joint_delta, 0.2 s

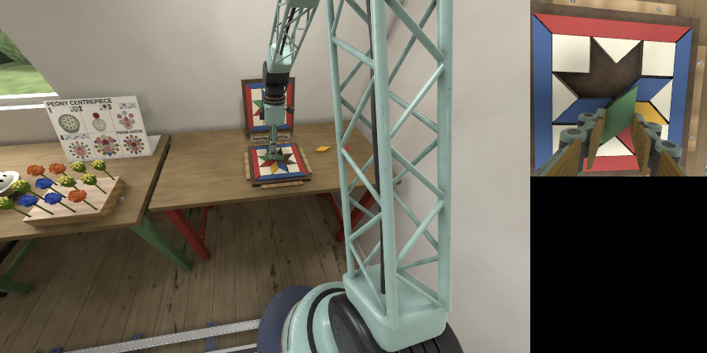R joints -5 35 107 3 46 -81, 719 74 84, -13 2 -99, -99 9 13, 37. Torso joints 25. Base. Camera 58 199 652, 66 -9 -75, -13 -99 0

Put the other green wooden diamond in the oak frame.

R530507500477518448490 B500500500
